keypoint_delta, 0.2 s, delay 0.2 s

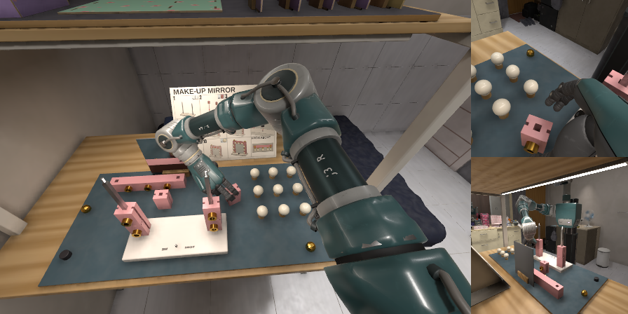R -27 490 368, 41 88 23, 49 0 -87, 70, tips 15 4 124, 24 89 125, 6 89 125, -10 40 66, -21 39 60. Base. Head -17 45. Camera 593, 0 71 71, 100 0 0

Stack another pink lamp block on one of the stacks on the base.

R513549508509501486494501511t500507500i500492500m500492500r500500500l500500500 B500500500
